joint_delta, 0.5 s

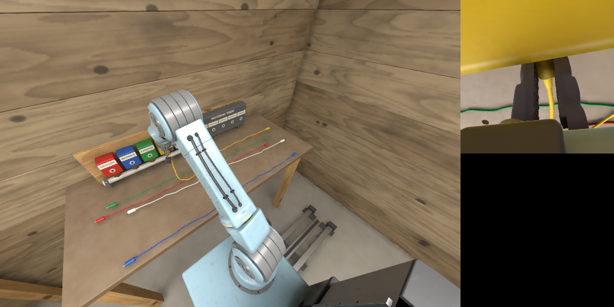R joints -10 39 -6 94 -3 25 -3, 687 52 112, 43 0 -90, -1 -100 0, 13. Torso joints 493. Base. Camera 7 135 665, 58 -43 -69, -60 -80 0

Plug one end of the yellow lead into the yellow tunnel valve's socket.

R498499500502501497502513 B500500500
